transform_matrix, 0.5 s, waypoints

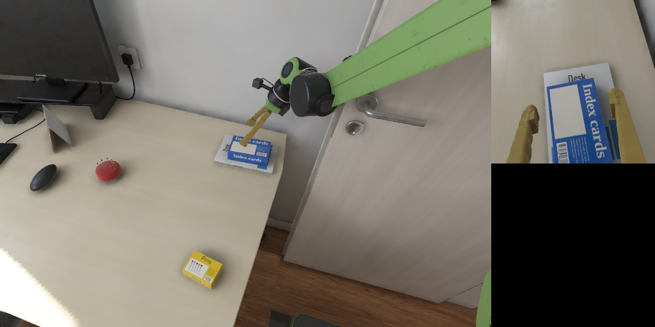R 602 495 848, -5 50 -86, 100 10 0, 96. Camera -33 339 1373, 68 16 -72, 29 -96 5
matrix: -0.084 0.995 -0.051 0.602 0.860 0.099 0.502 0.495 0.504 -0.002 -0.864 0.848; gripper: 0.096

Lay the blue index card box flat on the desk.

matrix: -0.084 0.995 -0.046 0.604 0.860 0.096 0.501 0.495 0.503 0.002 -0.864 0.847
